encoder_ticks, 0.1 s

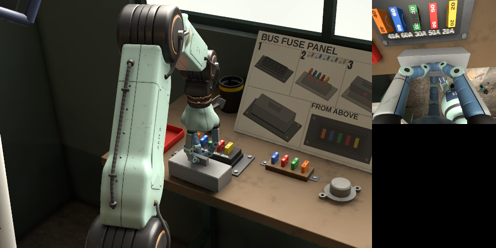R joints 5 19 99 2 54 141, 457 -37 64, -6 2 -100, -84 -54 5, 7, tips 0 -9 144, 6 1 145, -17 10 146. Torso joints 158. Base. Camera -704 -264 866, 84 19 -51, 18 -98 -6
2103,2267,3178,2069,2662,3655,7,0,-9,144,6,1,145,-17,10,146,158,0,0,2048

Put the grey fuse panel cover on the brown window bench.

2103,2267,3178,2069,2662,3655,4,-1,3,138,-11,-2,135,4,-5,133,158,0,0,2048
